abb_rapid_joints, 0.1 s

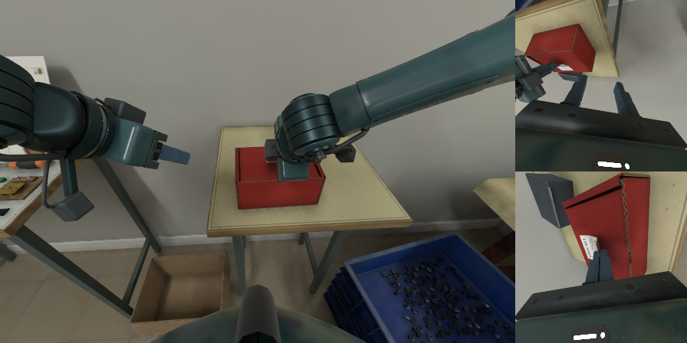R joints 128 22 -121 121 -111 61 12, 474 -53 117, 64 6 -76, -76 -6 -65, 0. L joints 141 61 -117 142 -100 59 63, 396 153 194, 65 -27 -71, 40 92 1, 50. Torso joints 324. Base. Head 0 41. Camera 113 0 400, 75 0 -66, 0 -100 0
T_ROB_R: MoveAbsJ [127.5,21.9,-120.9,121.0,-110.9,61.4,11.5], vmax, fine, tool0;
T_ROB_R: g_MoveTo 0.2;
T_ROB_L: MoveAbsJ [141.1,61.2,-117.0,142.2,-100.4,59.3,63.3], vmax, fine, tool0;
T_ROB_L: g_MoveTo 49.8;
Set_torso [324.2];
Set_base [0.0,0.0,0.0];
Set_head [0.1,41.2];

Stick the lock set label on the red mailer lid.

T_ROB_R: g_MoveTo 13.2;
Set_base [0.2,0.0,0.0];
